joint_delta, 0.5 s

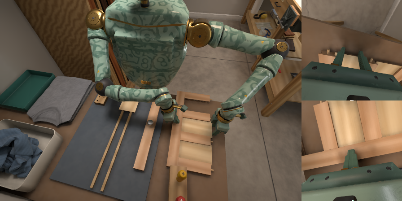R joints 60 -9 -86 86 75 -85 -154, 322 213 835, 0 42 -91, 100 1 0, 0. L joints 23 87 -48 120 92 -72 -33, 320 412 819, 1 -5 -100, 100 3 1, 40. Torso joints 317. Base. Camera 742 192 1569, -57 -16 -80, -23 97 -3

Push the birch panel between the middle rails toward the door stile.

R497500498494498503496501 L504486502511493480527500 B500500500
